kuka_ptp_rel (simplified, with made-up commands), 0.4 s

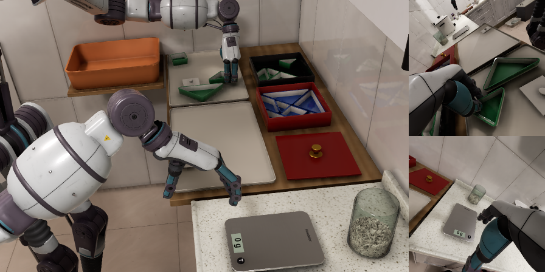R joints 33 35 -35 121 29 -85 31, 597 -121 203, 0 0 -100, 97 26 0, 119, tips 21 -14 152, 30 130 154, 6 130 154. L joints -8 53 22 79 87 -83 -86, 390 691 39, -4 6 -100, -49 87 7, 0, tips 21 -48 153, 33 -66 155, 9 -67 154. Torso joints 569. Base. Camera 899 -774 864, -32 75 -58, 93 36 -6

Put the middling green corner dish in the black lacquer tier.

R: PTP_REL {A1 0.09, A2 -0.11, A3 -0.09, A4 -0.16, A5 -0.04, A6 -0.03, A7 -0.03}
L: PTP_REL {A1 2.14, A2 2.73, A3 2.90, A4 -0.87, A5 0.19, A6 0.12, A7 9.09}
L: SET_thumb({thumb_x -0.3, thumb_y -1.1, thumb_z -0.1})
L: SET_index({index_x 0.4, index_y 1.3, index_z -0.6})
L: SET_middle({middle_x -0.5, middle_y 1.1, middle_z -1.0})
